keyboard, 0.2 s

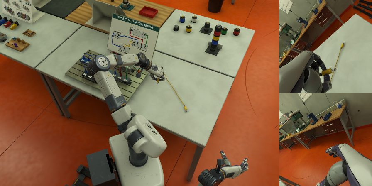R 428 1167 501, 31 38 87, 93 6 -36, 96, tips 15 -12 123, 21 106 124, 4 106 125, -13 107 122, -28 104 102. L 84 1226 1076, 16 97 16, -95 11 30, 2, tips 19 -34 106, 19 -57 109, 7 -45 63, -10 -43 56, -22 -42 51. Base. Camera 1400, -3 78 62, 100 4 0

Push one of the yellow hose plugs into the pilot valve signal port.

L> x2 B -29 34 0.0
